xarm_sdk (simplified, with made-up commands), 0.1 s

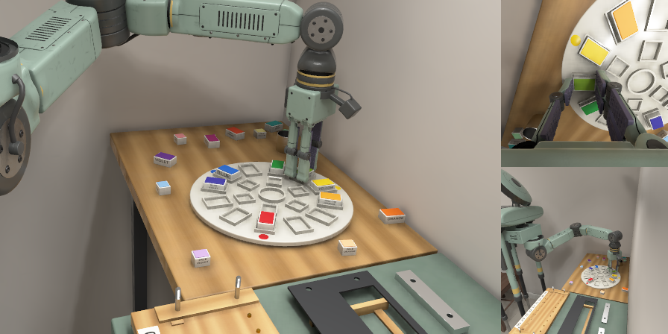R 744 134 38, 1 -1 -100, -86 -50 0, 35. Camera 291 -616 438, 38 82 -43, 92 -38 8
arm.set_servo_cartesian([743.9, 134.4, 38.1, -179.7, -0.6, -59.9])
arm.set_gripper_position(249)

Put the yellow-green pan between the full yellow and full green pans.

arm.set_servo_cartesian([743.9, 134.4, 38.2, -179.7, -0.6, -60.4])
arm.set_gripper_position(321)
